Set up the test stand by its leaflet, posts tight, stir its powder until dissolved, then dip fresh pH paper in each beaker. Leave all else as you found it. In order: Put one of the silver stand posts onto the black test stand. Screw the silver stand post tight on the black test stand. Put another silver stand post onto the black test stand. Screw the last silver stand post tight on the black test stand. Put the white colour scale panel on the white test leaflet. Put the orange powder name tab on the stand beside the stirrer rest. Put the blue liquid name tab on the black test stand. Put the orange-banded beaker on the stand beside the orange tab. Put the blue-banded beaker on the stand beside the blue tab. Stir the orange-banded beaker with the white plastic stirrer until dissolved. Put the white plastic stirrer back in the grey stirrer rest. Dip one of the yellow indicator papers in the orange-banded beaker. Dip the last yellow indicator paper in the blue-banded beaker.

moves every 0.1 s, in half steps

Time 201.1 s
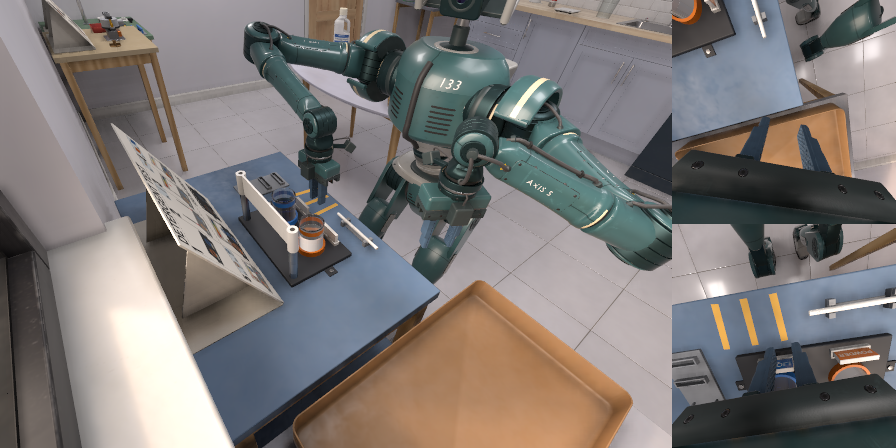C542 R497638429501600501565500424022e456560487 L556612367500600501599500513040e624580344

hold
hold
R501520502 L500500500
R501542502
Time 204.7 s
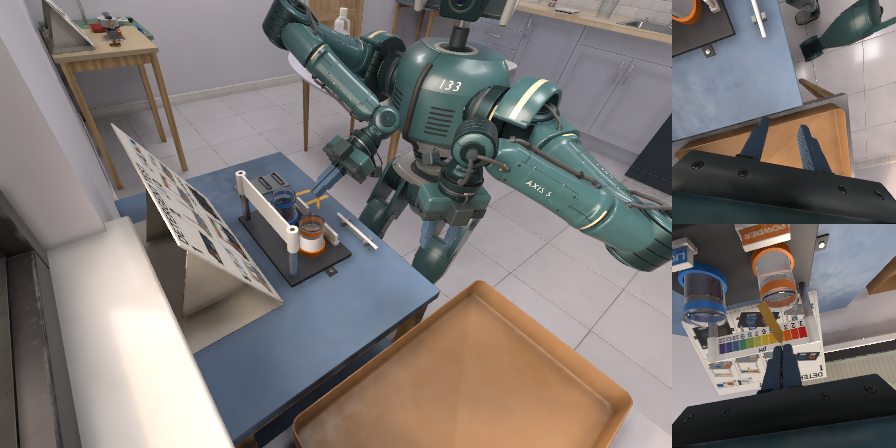C542 R494608395431551448561501421001e476541459 L556612367500600501599500513040e624580344

R480480469479500525500
R486490481486500517500
R491494492492500509500
hold
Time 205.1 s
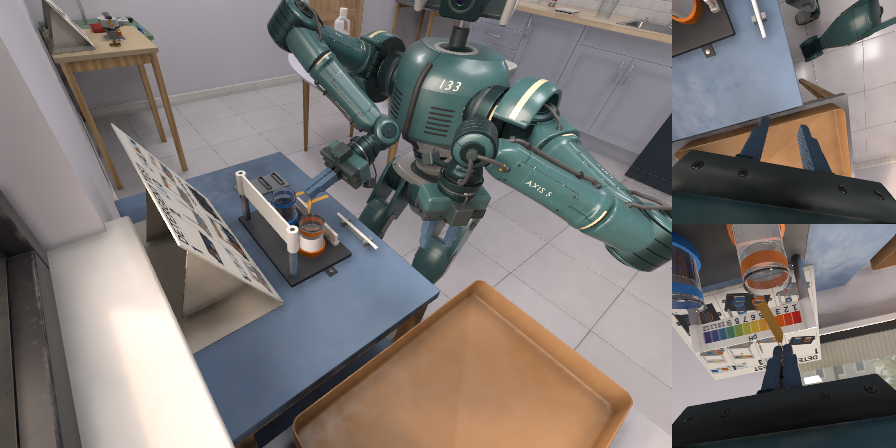C542 R492605392426538444561500421001e479541455 L556612367500600501599500513040e624580344

hold
hold
hold
hold
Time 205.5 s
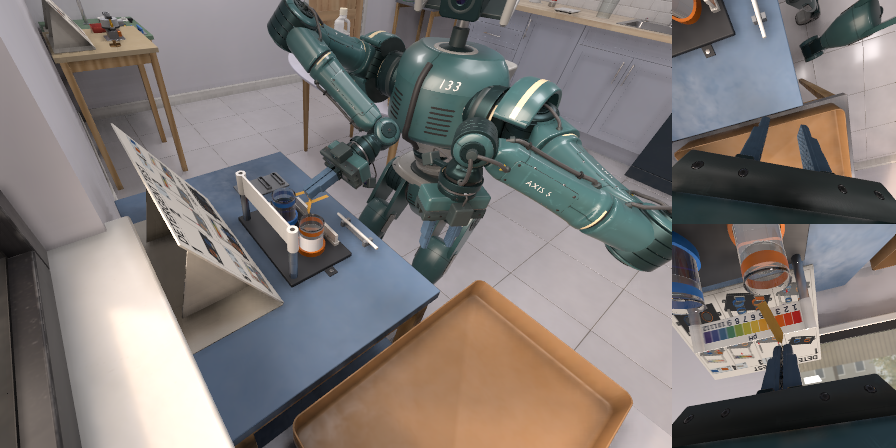C542 R492605392427538444561500421001e479541455 L556612367500600501599500513040e624580344

hold
hold
R505510494
R508520491500502500500
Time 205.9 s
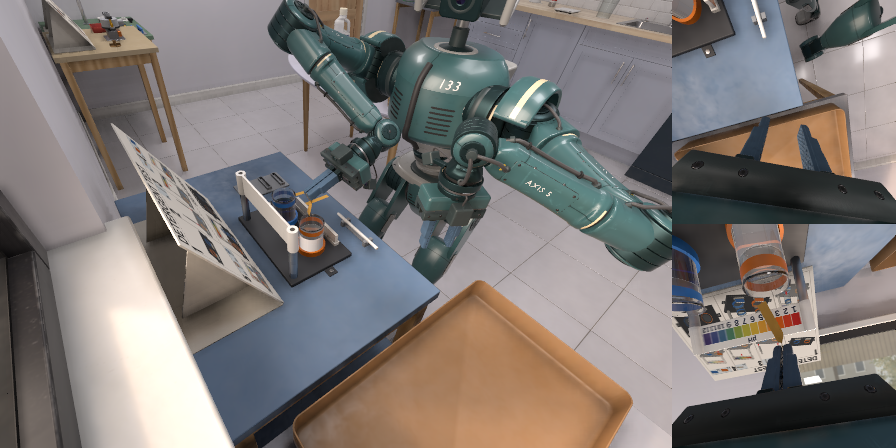C542 R492607391426538444561500420001e480542454 L556612367500600501599500513040e624580344

R506540492
R501556498
R500558500
R500548500
